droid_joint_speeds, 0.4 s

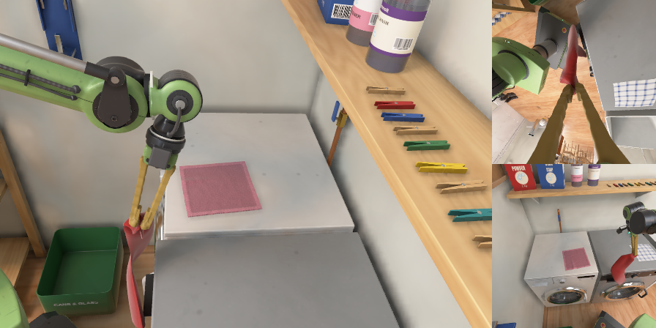R joints 42 0 111 -14 107 97, 342 -352 1107, -39 2 -92, 57 -78 -26, 3. Torso joints 185. Camera 29 -779 1690, 64 42 -64, 61 -79 10

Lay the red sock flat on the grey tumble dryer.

[0.02, 0.43, 0.30, 0.00, 0.00, 0.03, 1.00, 0.000]
